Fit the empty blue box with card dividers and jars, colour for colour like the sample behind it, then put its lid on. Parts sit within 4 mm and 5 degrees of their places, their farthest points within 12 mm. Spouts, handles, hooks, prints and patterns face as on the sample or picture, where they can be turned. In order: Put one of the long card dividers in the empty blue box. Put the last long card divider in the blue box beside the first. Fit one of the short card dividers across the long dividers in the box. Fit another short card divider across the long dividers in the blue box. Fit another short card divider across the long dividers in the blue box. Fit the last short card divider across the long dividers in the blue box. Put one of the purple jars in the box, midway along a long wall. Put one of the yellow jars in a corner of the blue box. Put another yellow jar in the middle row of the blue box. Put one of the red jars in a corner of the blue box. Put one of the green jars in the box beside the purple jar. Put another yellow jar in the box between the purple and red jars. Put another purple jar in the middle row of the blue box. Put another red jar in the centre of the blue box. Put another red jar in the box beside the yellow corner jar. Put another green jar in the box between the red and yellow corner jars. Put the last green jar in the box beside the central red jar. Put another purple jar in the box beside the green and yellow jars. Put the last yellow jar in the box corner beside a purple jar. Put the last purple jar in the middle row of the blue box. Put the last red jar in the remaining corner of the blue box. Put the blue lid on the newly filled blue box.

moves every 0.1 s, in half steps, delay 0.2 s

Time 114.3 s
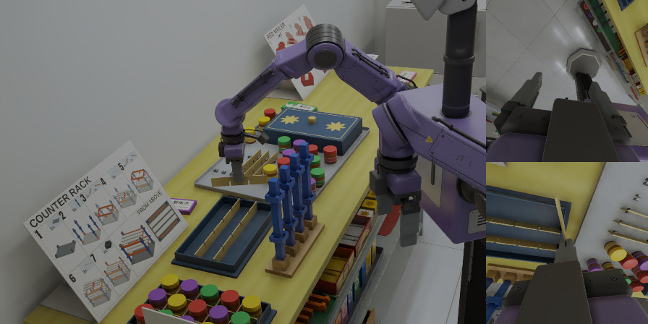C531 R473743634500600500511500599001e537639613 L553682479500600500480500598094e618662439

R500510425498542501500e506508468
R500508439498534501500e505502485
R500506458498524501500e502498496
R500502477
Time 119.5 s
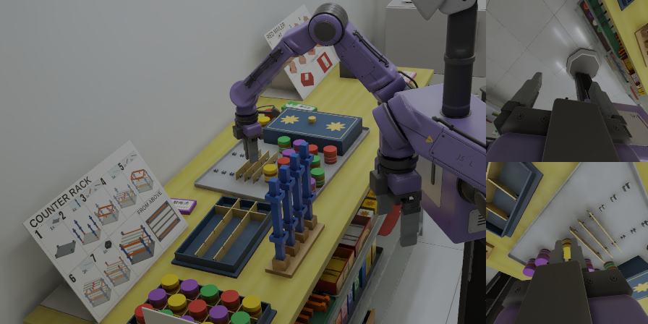C531 R484742664501600500455500589017e543633638 L553682479500600500480500598094e618662439

R520516589501450502500
R520514589501450502500e513518563
R521514586502452499500e514520560
R519514580502456499500e513520555
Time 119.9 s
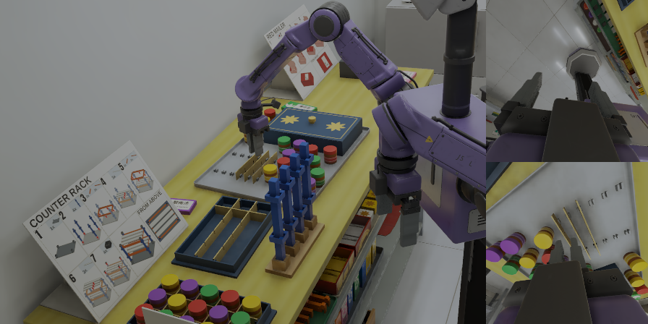C531 R487744679500600500432500573017e545635651 L553682479500600500480500598094e618662439

R516512563502464499500e513518546
R513508546500474500500
R507504526
hold
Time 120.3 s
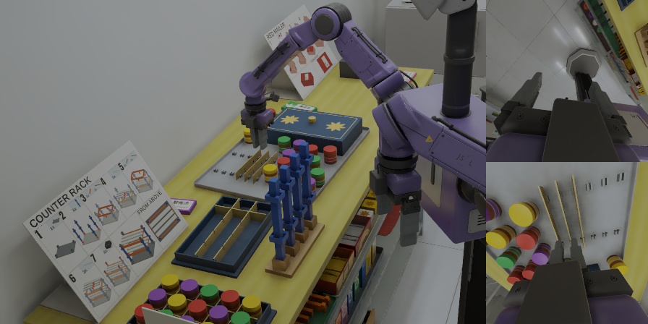C531 R490747691500600500416500554017e548638660 L553682479500600500480500598094e618662439

hold
hold
hold
hold
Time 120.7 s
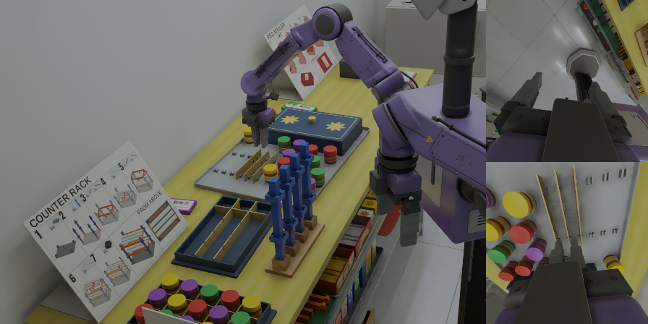C531 R491747693500600500414500551017e549640663 L553682479500600500480500598094e618662439

R494508490
R487518480
R474536462
R469552454
R473562460501500502500
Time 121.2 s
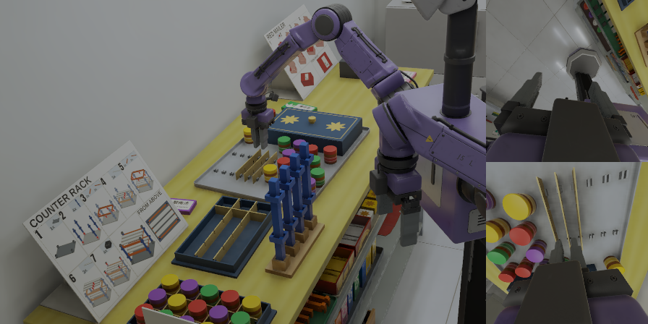C531 R490748692500600500414500551017e548640662 L553682479500600500480500598094e618662439

R486560478
R495544492
R499526498
R500512500
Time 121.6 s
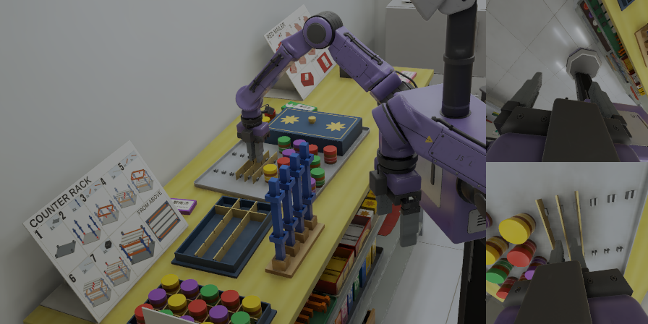C531 R485757686500600501414500551017e541644661 L552682479500600500480500598094e618662439

R500506500500500500500
hold
R500500500500500500483
hold
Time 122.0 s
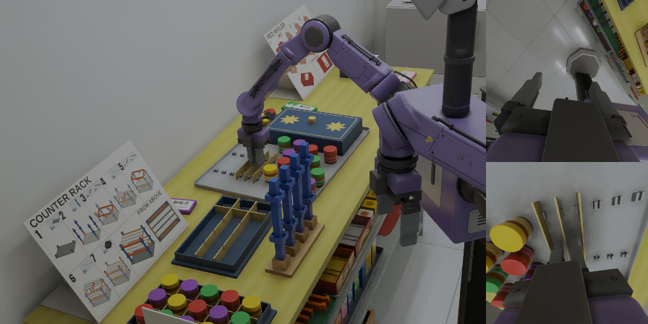C531 R485761686500600501414499551017e540646661 L553682479500600500480500598094e618662439

hold
hold
hold
hold
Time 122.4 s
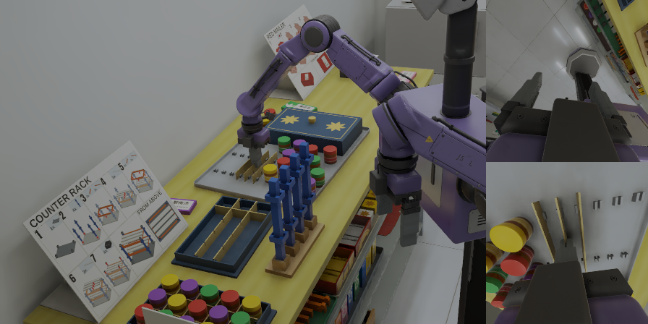C531 R485761686500600500414499551001e540646661 L553682479500600500480500598094e618662439

R500486500
R501470497
R499440491500504500500
R497420480500510500500
R491424456500524500500
R485442431500536500500
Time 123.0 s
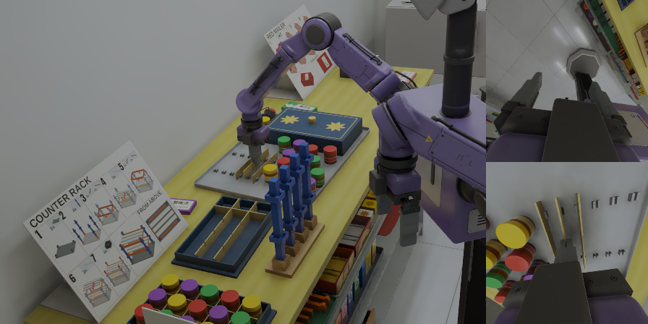C531 R485757685500600500414499551001e542644660 L552682479500600500480500598094e618662439

R479464414500544500500
R478478405499548498500
R478482405499548498500
R478484405499548498500
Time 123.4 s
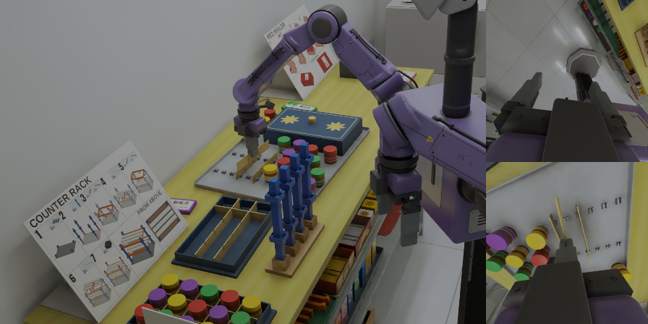C531 R483746676499600501424499565001e543637652 L553682479500600500480500598094e618662439

R478482405500548500500
R478484405500550500500
R478486405500550500500
R480490404498550501500
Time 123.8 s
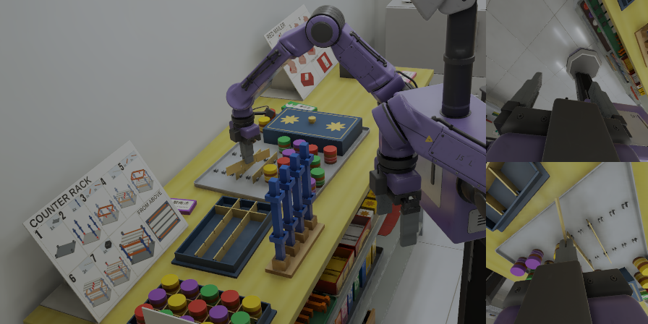C531 R479743661500600501445499583001e541635639 L553682479500600500480500598094e618662439

R478494405498548501500
R478500405498548501500e491512425
R478506405500548500500
R478510405499550498500
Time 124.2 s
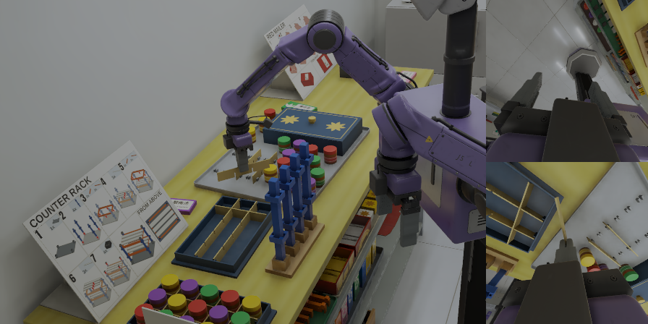C531 R476741645500600501470499596001e540635627 L553682479500600500480500598094e618662439

R477512403500550500500
R478512405500550500500
R480514404498548501500
R478512405498548501500
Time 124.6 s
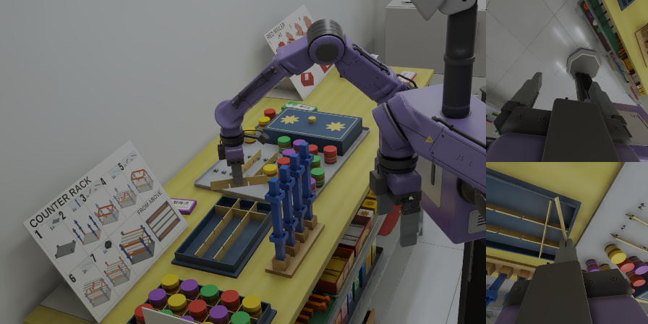C531 R472742629501600501498499600001e538638615 L553682479500600500480500598094e618662440

R480514408498548501500
R481512413500544500500e494524464
R485510431500536500500e493518481
R488506451500526500500e494510494
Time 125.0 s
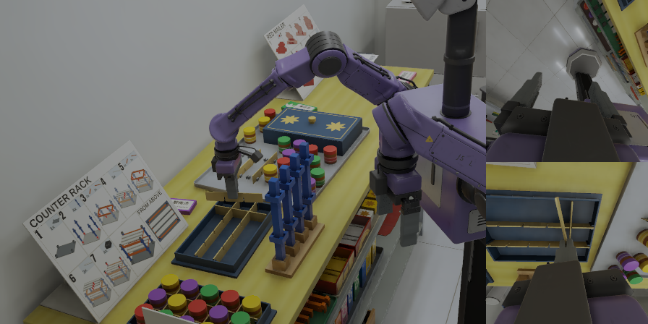C531 R468744614500600501526499597001e537642605 L553682479500600500480500598094e618662440

R493504474
hold
R501500497498502501500
hold
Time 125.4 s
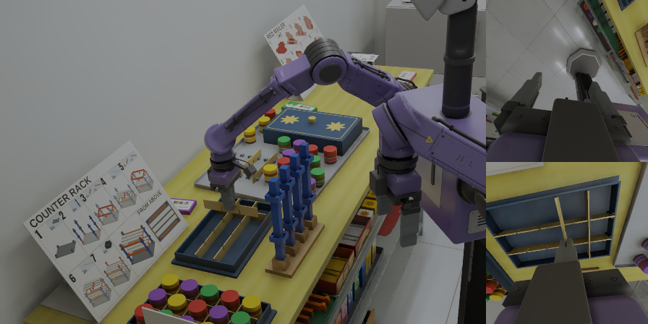C531 R466746604501600501542499591001e536645602 L553682479500600500480500598094e618662440

hold
hold
R500500500497500495500
R501504502496500490500
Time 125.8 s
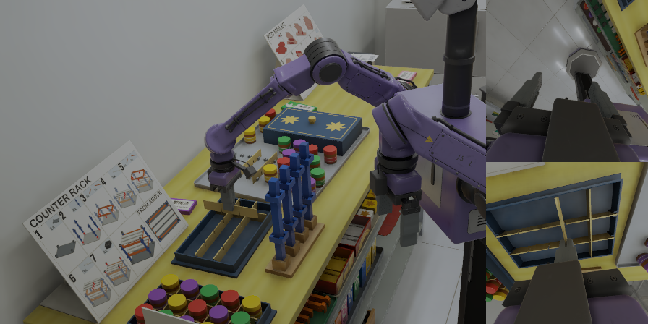C531 R466746604500600500543500590001e536644603 L553682479500600500480500598094e618662439

R501516502494500487500
R501530502495500489500
R500536500495500492500
R500534500
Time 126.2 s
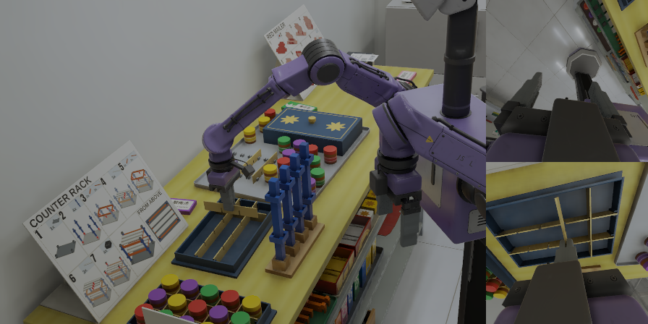C531 R466746604504600498543500590001e534646604 L553682479500600500480500598094e618662439

R497528502
R495520503501500502500
R495516503503500505500
R497516502504500507500
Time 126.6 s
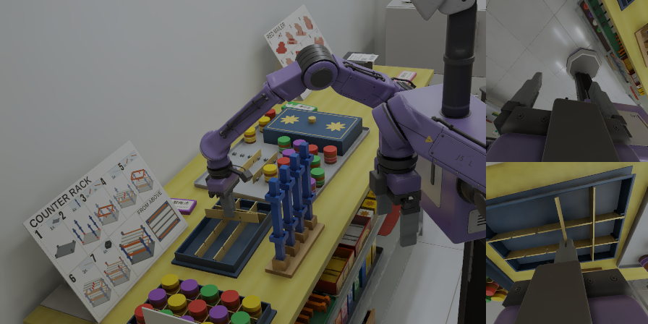C531 R466752604508600496543500590001e531649606 L553682479500600500480500598094e618662439

R500520500504500510500
R500526500504500510500
R500528500503500508500
R502528499504500507500
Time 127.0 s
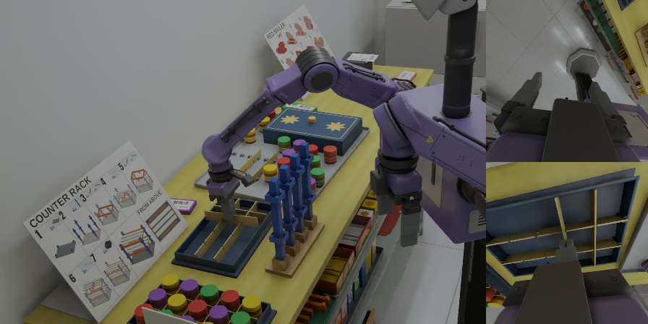C531 R466755604505600498543500590001e531650605 L553682479500600500480500598094e618662439

R502524499
R500516500
hold
hold
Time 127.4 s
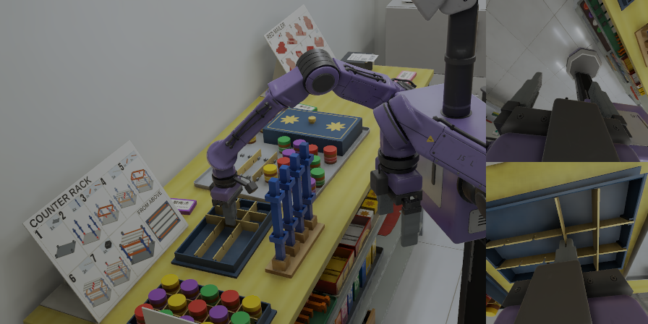C531 R466759604500600500543500590001e531651603 L553682479500600500480500598094e618662439

hold
hold
R500500500500500500516
hold
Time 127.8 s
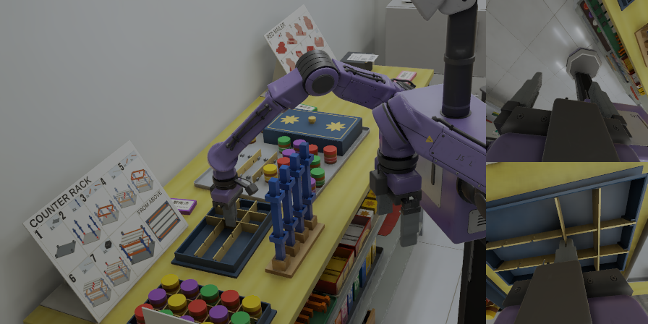C531 R466760604500600500543500590001e531651602 L553682479500600500480500598094e618662439

R500500500
hold
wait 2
R500488500
R501470502
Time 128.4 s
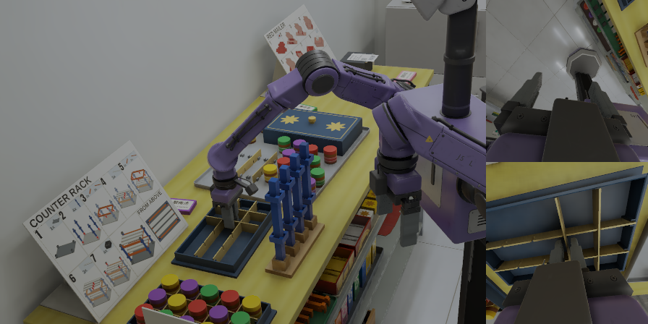C531 R466760604500600500543500590017e531651602 L553682479500600500480500598094e618662439

R504442510500496500500
R508422521500488500508
R518426548500476500500
R527446573500464500500
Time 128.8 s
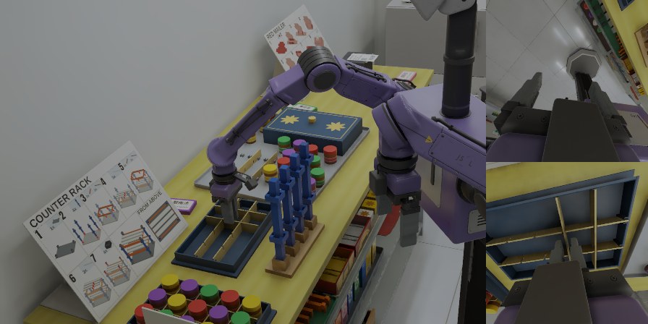C531 R466754605500600500542500591017e532649603 L552682479500600500480500598094e618662439

R531468591499456498500e520458554
R534480599499452498500
R535484601499452498500
R536486598500452500500
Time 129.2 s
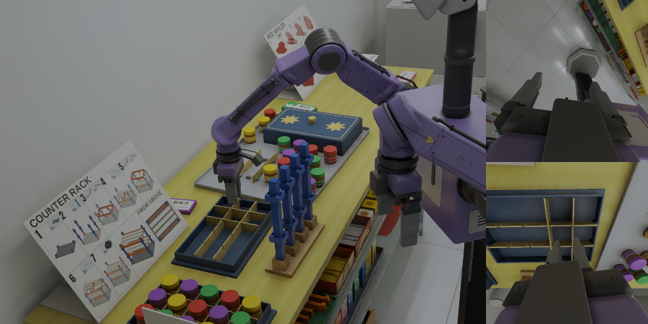C531 R470745616500600500523500597025e537641609 L553682479500600500480500598094e618662439

R537484600502450499500
R536486598502450499500
R537488600502450499500
R536492598500452500500
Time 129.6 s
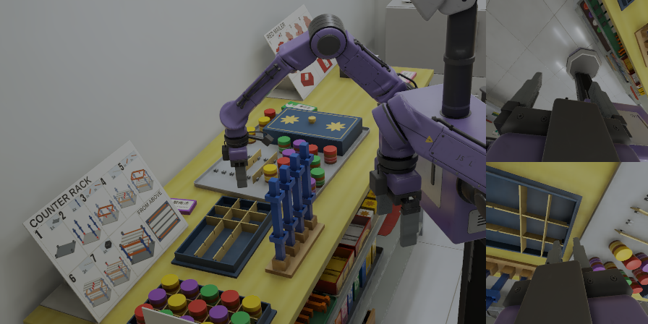C531 R476743632500600500495500600025e540635620 L553682479500600500480500598094e618662440

R537498600500452500500
R536502598500452500500
R537508600502450499500
R537512600502450499500
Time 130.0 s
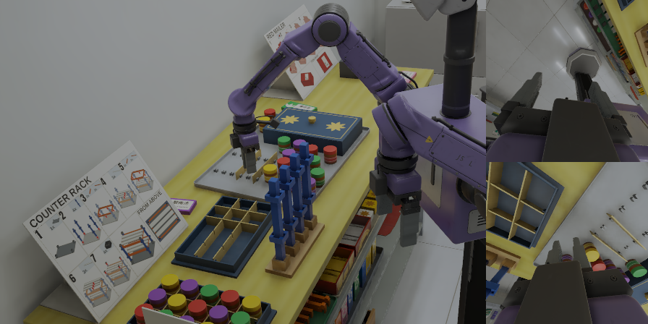C531 R482741649500600500468500595025e544632633 L553682479500600500480500598094e618662440

R536514598502450499500
R534514599500452500500
R534514599500452500500
R535516601500452500500
